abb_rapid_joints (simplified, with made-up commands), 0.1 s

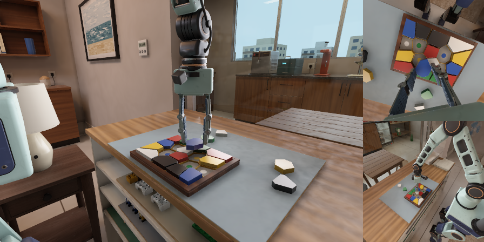R joints 2 37 6 118 -9 26 -25, 456 24 80, 1 -1 -100, -59 81 -1, 48. Torso joints 416. Base. Camera 105 -328 271, 62 73 -29, 76 -66 -2
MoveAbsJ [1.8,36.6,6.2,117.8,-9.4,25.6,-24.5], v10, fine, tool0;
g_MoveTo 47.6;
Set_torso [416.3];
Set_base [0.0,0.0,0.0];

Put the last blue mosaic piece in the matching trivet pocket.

MoveAbsJ [-0.8,34.4,8.5,123.7,-12.0,22.6,-27.2], v300, fine, tool0;
g_MoveTo 38.3;
